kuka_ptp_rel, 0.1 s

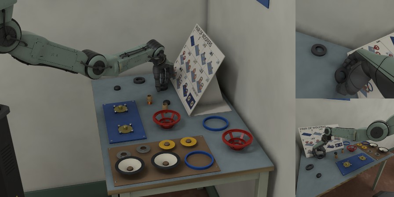R joints 22 51 38 17 -56 -30, 832 -227 19, 0 0 -100, 100 4 0, 67, tips 20 13 149, 30 99 151, 8 99 150, -13 49 80. Torso joints 590. Base. Camera -947 -1022 999, 79 39 -48, 42 -91 -5

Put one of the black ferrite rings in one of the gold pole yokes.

PTP_REL {A1 0.04, A2 0.04, A3 -0.19, A4 0.06, A5 0.13, A6 -0.10}
GRIP(66.5)
